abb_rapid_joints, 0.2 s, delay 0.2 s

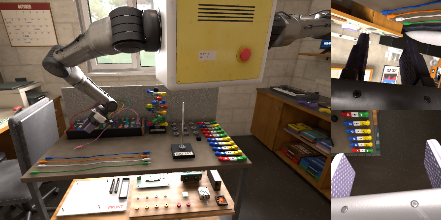R joints 124 84 -112 125 99 -98 40, 366 -420 471, 0 0 -100, 0 -100 0, 94. L joints 73 49 -126 90 58 -91 -7, 397 478 113, -24 74 -63, -92 -37 -8, 42. Torso joints 509. Camera -514 268 528, 91 -23 -36, -25 -97 -1
T_ROB_R: MoveAbsJ [124.2,84.4,-112.1,124.6,99.4,-98.0,40.2], vmax, fine, tool0;
T_ROB_R: g_MoveTo 94.0;
T_ROB_L: MoveAbsJ [72.5,49.1,-125.7,90.2,58.1,-91.4,-6.7], vmax, fine, tool0;
T_ROB_L: g_MoveTo 42.4;
Set_torso [508.8];

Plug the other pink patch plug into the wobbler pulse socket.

T_ROB_R: MoveAbsJ [124.1,84.4,-112.1,124.6,99.4,-97.9,40.2], vmax, fine, tool0;
T_ROB_L: MoveAbsJ [64.3,45.7,-125.9,78.5,52.9,-91.3,-14.7], vmax, fine, tool0;
